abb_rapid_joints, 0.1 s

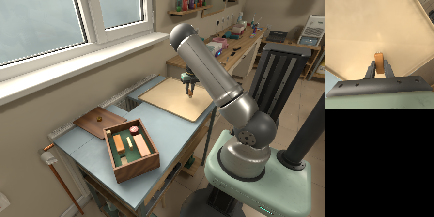R joints 99 54 -52 94 49 57 -36, -345 -406 69, 0 -1 -100, -74 67 0, 23. Torso joints 488. Base. Camera 515 -13 625, -66 -46 -60, -57 82 -1
MoveAbsJ [99.4,53.5,-51.7,94.2,48.9,57.1,-36.1], vmax, fine, tool0;
g_MoveTo 22.9;
Set_torso [488.4];
Set_base [0.0,0.0,0.0];

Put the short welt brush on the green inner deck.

MoveAbsJ [91.9,49.5,-54.3,101.0,47.9,56.1,-35.0], vmax, fine, tool0;
g_MoveTo 13.1;
Set_base [-0.2,0.0,0.0];
